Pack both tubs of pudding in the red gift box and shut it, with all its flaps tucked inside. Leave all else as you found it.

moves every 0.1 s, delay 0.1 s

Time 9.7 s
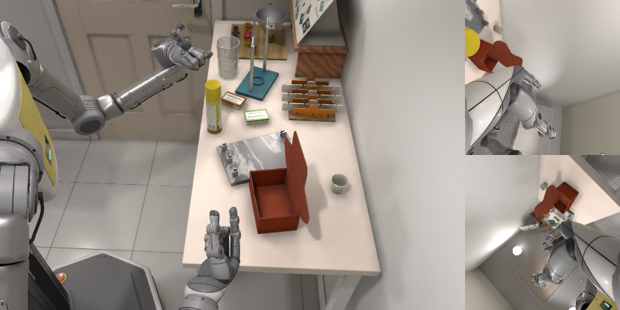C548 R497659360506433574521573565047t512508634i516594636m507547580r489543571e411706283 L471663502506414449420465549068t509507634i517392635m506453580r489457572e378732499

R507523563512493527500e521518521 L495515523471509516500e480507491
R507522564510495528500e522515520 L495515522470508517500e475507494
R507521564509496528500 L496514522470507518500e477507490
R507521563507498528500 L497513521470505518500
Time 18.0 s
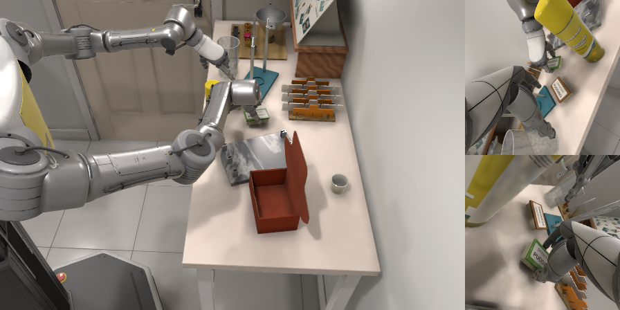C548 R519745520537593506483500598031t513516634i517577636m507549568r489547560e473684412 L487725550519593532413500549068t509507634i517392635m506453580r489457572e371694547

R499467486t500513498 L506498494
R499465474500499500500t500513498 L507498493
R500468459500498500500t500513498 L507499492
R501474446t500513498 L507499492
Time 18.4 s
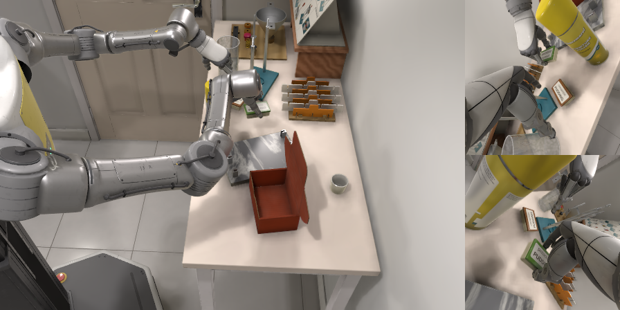C548 R519731510538592507481500598031t513516634i517577636m507549568r489547560e483683398 L490725548519593532413500549068t509507634i517392635m506453580r489457572e374695546

R501482438t500513498e522504439 L508499493
R501488435500500501500t500513498 L508498493
R502493433t500513498 L507499494
R502495432499501501500t500513499 L506500494
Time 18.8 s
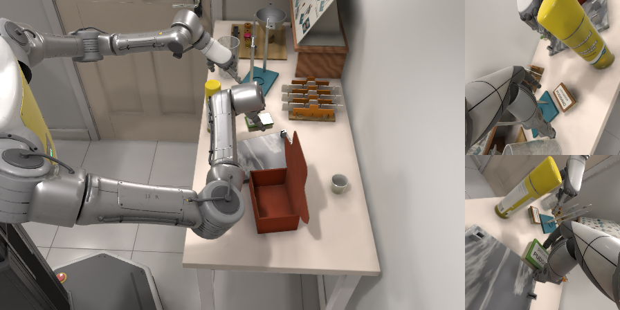C548 R520725480538592508480499598031t513517634i517577636m507549568r489547560e490686370 L494725546519593532413500549068t509507634i517392635m506453580r489457572e378695545

R503496433499502501500t500513499 L507500493
R504497433499503501500t500513499 L508499493
R506499432499503501500t500513498 L508499493501499500500
R508500432500503501500t500513498 L507500494
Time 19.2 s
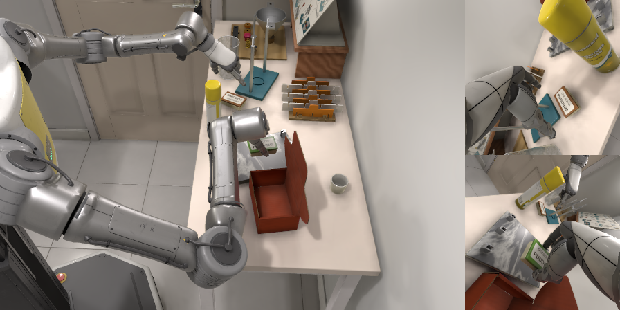C548 R522724456538592506484500599031t513516634i517577636m507549568r489547560e489686343 L497725543518593533413500549068t509507634i517392635m506453580r489457572e381696544

R510501436t500513498 L506502494
R511504443499502501500t500513498 L505502495
R511506455499502500500t500513498 L503502496
R509506469500502500500t500513498 L502502498
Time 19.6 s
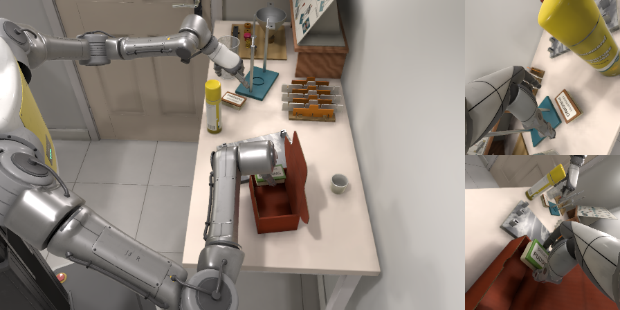C548 R526726432538593506487499599031t513517634i517577636m507549568r489547560e484683322 L499726541518593533413500549068t509507634i517392635m506453580r489457572e384697542

R506504483t500513498
R503502493t500513499
R500500499499500500500t500513499 L499500500
Rt500513499
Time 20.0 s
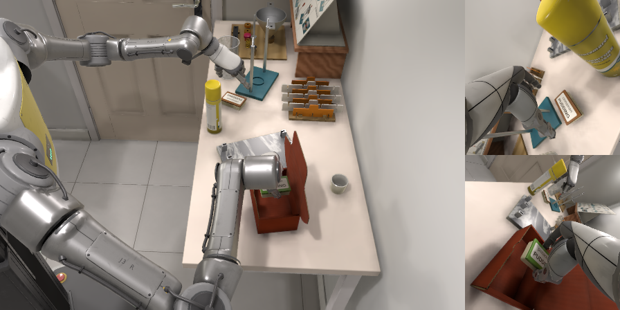C548 R528727427537593505488499599031t513516634i517577636m507549568r489547560e483682318 L500727541518593533413500549068t509507634i517392635m506453580r489457572e384697542

Rt500513498
Rt500513498
Rt500513498
R499500500t500513498 L498498500
R499500501t500513498
Rt500513498
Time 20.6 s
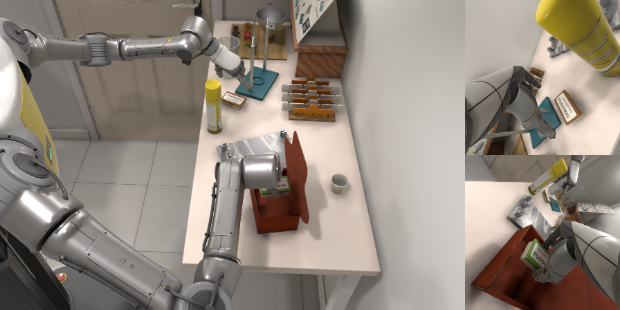C548 R528727428537593505488500599031t513517634i517577636m507549568r489547560e483682319 L500727541518593533413500549068t509507634i517392635m506453580r489457572e384697542

Rt500513498
Rt500513499
Rt500513499 L499500499
R501503502t501513499 L499505499
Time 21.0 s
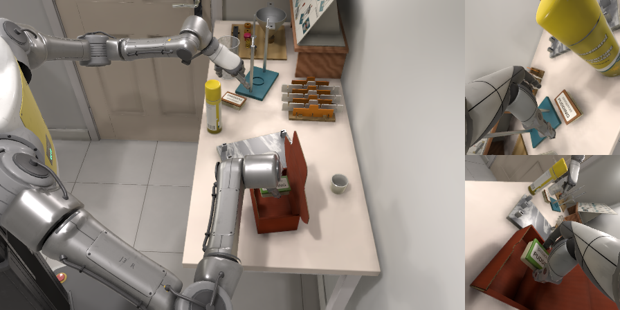C548 R528727428537593505488500599031t513516634i517577636m507549568r489547560e483682319 L500727541518593533413500549068t509507634i517392635m506453580r489457572e384697542

R502509504500501500500t501513498 L500513500
R503518504t501513498 L501523501
R504526503t501513498 L501530501
R502530502t501513498 L500531500500499500500
